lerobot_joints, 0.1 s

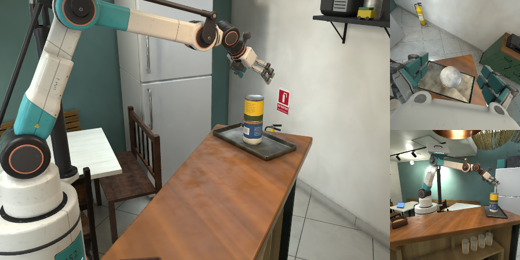R joints -48 26 104 16 45 158, 561 653 273, 33 65 -68, 89 -46 0, 120. Torso joints 351. Camera 786 -704 594, -31 88 -37, 94 33 0
{"j1.pos": -47.5, "j2.pos": 26.3, "j3.pos": 104.1, "j4.pos": 15.8, "j5.pos": 45.1, "j6.pos": 158.1, "grip.pos": 100, "t1.pos": 351.2}

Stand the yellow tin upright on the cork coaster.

{"j1.pos": -47.5, "j2.pos": 26.0, "j3.pos": 102.8, "j4.pos": 16.0, "j5.pos": 44.8, "j6.pos": 157.9, "grip.pos": 100, "t1.pos": 351.2}
